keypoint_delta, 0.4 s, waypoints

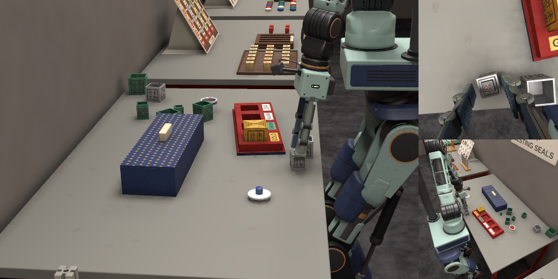R 196 551 1419, -16 99 -2, -3 1 100, 45. Base. Camera 614, -1 35 94, 100 3 0

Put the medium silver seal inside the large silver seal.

R477506500536503501536503501 B500500500
